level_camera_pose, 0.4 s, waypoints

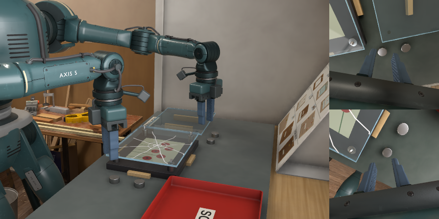R -121 342 796, 2 100 0, 47 -1 -89, 32. L 137 342 1072, 4 100 2, 68 -4 73, 32. Base. Camera 431, 1 28 96, 100 -2 0
R470585449502600500547499411032 L534586518504600502568496573032 B500500500

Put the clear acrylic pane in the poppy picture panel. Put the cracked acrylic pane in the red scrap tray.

R467583458524597504593479470032 L522583530527596500594474523032 B499500500
